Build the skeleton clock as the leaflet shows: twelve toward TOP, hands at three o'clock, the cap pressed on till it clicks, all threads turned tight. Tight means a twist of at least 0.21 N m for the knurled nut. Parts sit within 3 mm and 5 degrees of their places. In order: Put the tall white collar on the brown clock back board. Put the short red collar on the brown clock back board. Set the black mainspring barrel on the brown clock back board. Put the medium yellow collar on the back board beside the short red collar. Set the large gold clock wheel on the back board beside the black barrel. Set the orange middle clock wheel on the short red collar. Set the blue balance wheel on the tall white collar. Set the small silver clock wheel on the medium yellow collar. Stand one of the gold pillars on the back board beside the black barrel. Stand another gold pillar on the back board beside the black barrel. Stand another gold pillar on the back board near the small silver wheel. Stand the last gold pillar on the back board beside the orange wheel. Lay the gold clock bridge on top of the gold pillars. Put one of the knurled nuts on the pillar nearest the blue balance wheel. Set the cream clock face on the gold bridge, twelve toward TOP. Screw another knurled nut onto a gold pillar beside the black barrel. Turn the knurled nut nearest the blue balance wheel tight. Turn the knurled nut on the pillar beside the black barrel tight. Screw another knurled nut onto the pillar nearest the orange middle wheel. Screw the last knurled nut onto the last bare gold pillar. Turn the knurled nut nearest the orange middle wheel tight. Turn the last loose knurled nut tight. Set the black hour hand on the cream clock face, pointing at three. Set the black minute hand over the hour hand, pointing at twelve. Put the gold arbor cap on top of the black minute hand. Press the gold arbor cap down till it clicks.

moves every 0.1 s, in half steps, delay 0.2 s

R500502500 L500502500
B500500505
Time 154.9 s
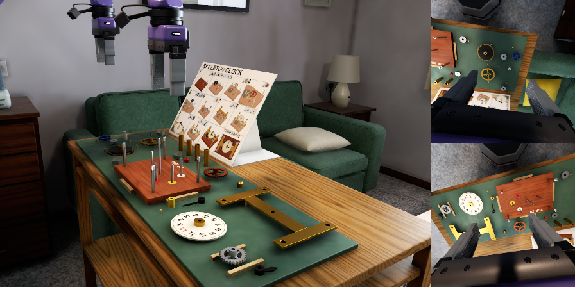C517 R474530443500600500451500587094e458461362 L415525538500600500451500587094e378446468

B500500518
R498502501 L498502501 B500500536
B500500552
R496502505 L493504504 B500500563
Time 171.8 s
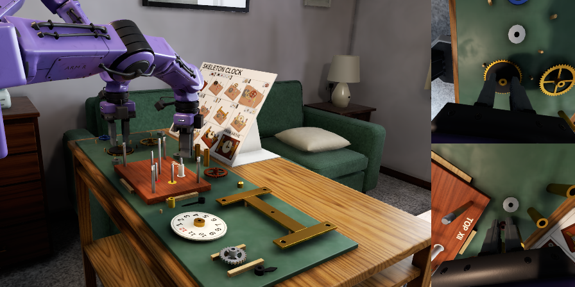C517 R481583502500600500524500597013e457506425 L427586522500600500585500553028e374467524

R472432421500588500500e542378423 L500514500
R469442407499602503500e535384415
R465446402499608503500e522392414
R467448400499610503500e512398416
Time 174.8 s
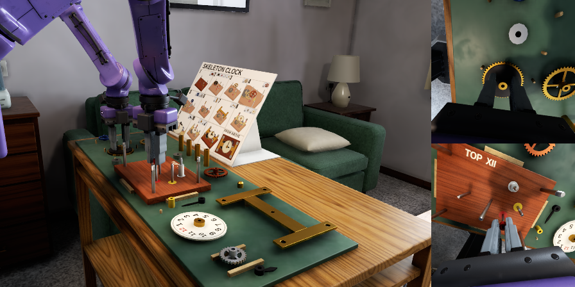C517 R465575456500600500588500453013e465466393 L427588522500600500585500553028e376468524

R501518502
R500518500
R500516500
R500518500
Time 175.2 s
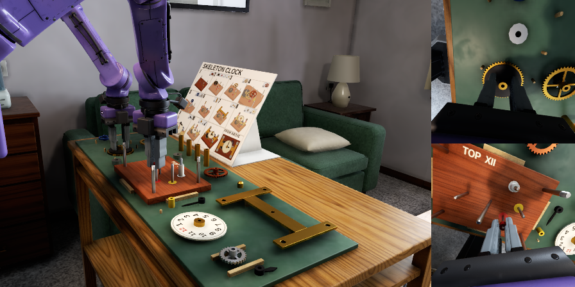C517 R466577456500600500589500453013e465467394 L427588522500600500585500553028e376468524

R500516500
R500518500
R500518500
R500518500
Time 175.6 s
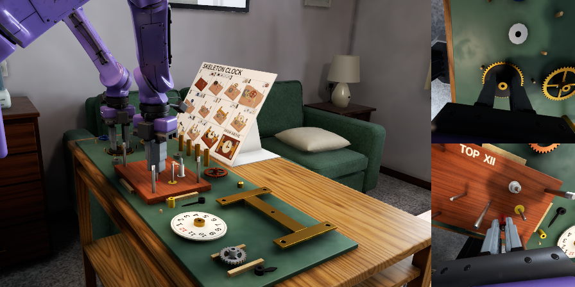C517 R466580456500600500589500453013e466468395 L427588522500600500585500553028e376468524

R500516500
R500516500
R500516500e495500508
R500518500
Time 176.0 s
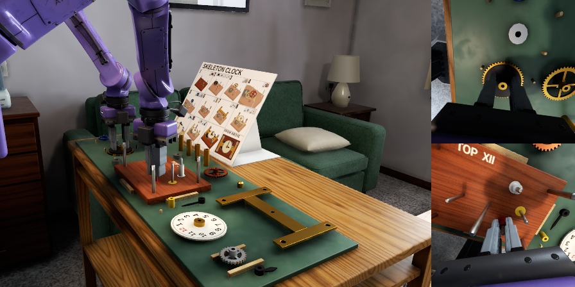C517 R466582456500600500588500453013e466470396 L427588522500600500585500553028e376468524

R500518500
R500518500
R500514500
hold
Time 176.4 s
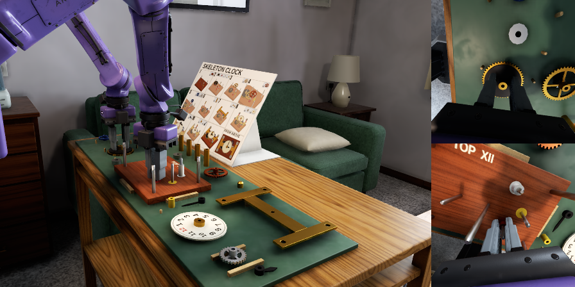C517 R466585456500600500588500453013e466471398 L427588522500600500585500553028e376468524

hold
hold
R500502500500500500510 L500502500500498500472
R500502500500500500509
